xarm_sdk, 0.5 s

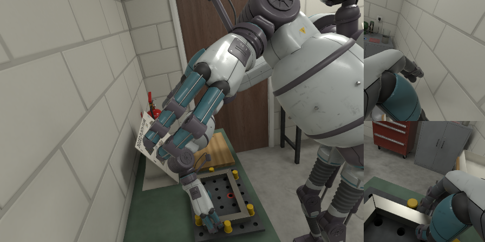R 649 270 911, -28 2 -96, 0 100 2, 18, tips 21 39 153, 34 78 154, 9 78 154. L 708 501 1461, 81 -5 -59, -9 -99 -5, 119, tips 21 14 152, 30 -130 154, 6 -130 154. Base. Camera 676 799 1596, 3 -90 -44, -98 7 -19
right.set_servo_cartesian([649.1, 269.8, 911.2, 179.0, -16.2, -179.9])
right.set_gripper_position(132)
right.move_thumb(21.3, 39.2, 152.7)
right.move_index(33.9, 78.0, 154.3)
right.move_middle(9.1, 78.1, 153.7)
left.set_servo_cartesian([708.2, 501.2, 1460.9, -174.8, -54.0, -9.7])
left.set_gripper_position(850)
left.move_thumb(21.4, 13.5, 151.9)
left.move_index(29.9, -129.6, 153.6)
left.move_middle(5.8, -130.1, 154.5)
base.move(0.0, 0.0, 0.0)

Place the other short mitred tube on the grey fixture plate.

right.set_servo_cartesian([649.8, 268.5, 905.5, 179.0, -16.2, -179.9])
right.set_gripper_position(28)
right.move_thumb(23.4, 58.3, 146.7)
right.move_index(31.8, 68.0, 151.3)
right.move_middle(8.3, 69.1, 150.7)
left.set_servo_cartesian([708.1, 501.1, 1461.4, -174.7, -54.0, -9.7])
left.move_thumb(21.3, 13.5, 151.9)
